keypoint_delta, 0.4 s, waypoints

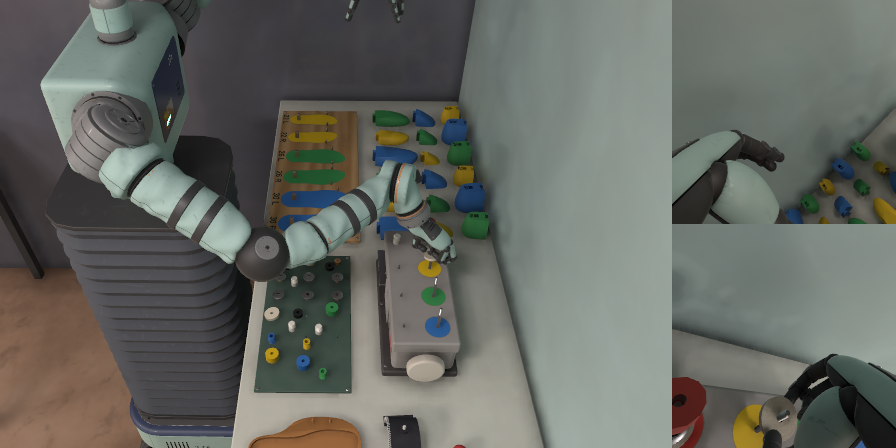R 196 881 811, -1 99 16, 81 11 -58, 15, tips 14 19 91, 15 57 91, 5 37 56. L 76 526 1140, 0 100 0, -100 0 1, 81, tips 13 10 103, 18 -89 104, 3 -90 105. Base. Camera 1873, 0 70 72, 100 0 0

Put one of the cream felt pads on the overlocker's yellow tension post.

R500535499504501498496500504t501503499i500495499m500500500 L501501500 B500500500
